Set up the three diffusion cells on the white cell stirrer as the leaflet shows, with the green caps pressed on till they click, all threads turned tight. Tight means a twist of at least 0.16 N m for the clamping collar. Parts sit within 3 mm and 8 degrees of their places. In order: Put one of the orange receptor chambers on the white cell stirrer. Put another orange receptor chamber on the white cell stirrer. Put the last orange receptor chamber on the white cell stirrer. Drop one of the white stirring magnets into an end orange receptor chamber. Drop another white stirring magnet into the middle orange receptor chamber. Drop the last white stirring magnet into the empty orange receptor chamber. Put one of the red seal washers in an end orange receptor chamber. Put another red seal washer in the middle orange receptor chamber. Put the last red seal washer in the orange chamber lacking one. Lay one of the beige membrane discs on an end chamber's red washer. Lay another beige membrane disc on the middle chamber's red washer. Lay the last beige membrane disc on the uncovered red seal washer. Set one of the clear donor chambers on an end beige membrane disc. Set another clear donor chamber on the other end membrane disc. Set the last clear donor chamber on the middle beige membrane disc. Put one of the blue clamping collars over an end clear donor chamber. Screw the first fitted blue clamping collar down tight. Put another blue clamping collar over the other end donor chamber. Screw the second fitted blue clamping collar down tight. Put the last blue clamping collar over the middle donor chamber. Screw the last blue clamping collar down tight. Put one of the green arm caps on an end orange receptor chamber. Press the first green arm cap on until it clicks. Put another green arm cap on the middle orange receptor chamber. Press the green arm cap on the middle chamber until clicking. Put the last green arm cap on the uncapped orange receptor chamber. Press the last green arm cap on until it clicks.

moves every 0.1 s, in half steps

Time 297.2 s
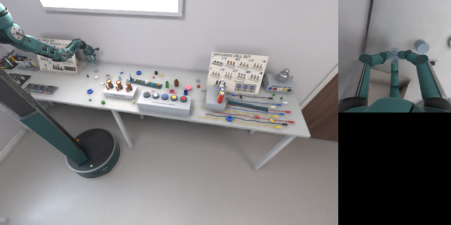C552 R300731589500600500470500405016t500483652i514508652m486508652e288665507

R514398480500506500500
R530406459498514501500
R547428438498520501500
R560452421498524501500
R567472409497526499500
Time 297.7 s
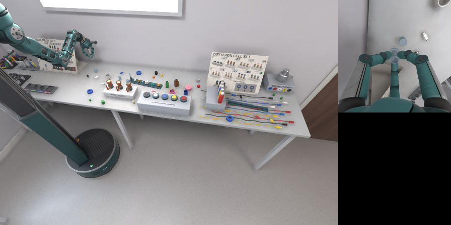C552 R308710578500600501458501409016t500483652i514508652m486508652e291671498

R570478406497528499500
R570482406497530499500
R569482408500532500500
R571482407500534500500
R570482406497534499500
